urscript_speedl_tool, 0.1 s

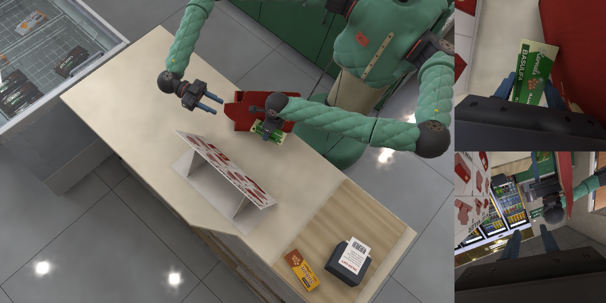R 25 1231 764, 87 0 -49, 49 -6 87, 40. L 241 1389 748, 0 100 0, 49 0 87, 57. Base. Camera 1499, 5 90 43, 100 -5 0

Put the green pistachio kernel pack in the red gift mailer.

speedl(in_tool([0.032, 0.031, -0.074, -0.42, 0.35, -0.62]), a=5) # right
rq_move(163) # right
speedl(in_tool([-0.041, -0.037, -0.020, 0.00, 0.00, 0.00]), a=5) # left
rq_move(145) # left
set_base([0.000, 0.000, 0.00])
